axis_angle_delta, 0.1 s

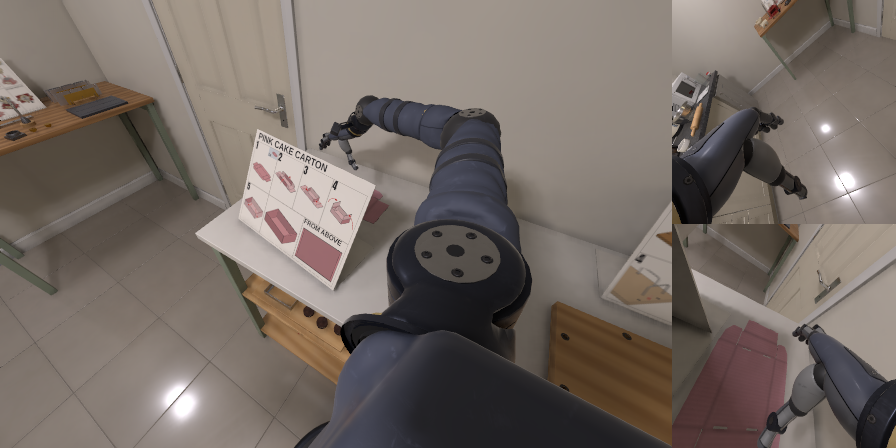R 489 -718 143, 0 0 -100, 96 -29 0, 96, tips 15 -36 106, 21 130 107, 4 130 108, -13 131 104, -31 125 83. L 531 238 209, 0 0 -100, -100 0 0, 96, tips 15 12 123, 21 -106 124, 4 -106 125, -13 -107 122, -28 -104 102. Base. Head -58 46. Camera 93 -69 623, 37 -59 -72, -85 -53 0

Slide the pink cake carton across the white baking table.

right position: 0.0 0.1 -2.1; thumb: 0.0 0.0 0.0; index: 0.0 -0.1 0.0; middle: 0.0 0.0 0.0; little: 0.0 0.0 0.0
left position: 0.0 0.0 -2.1
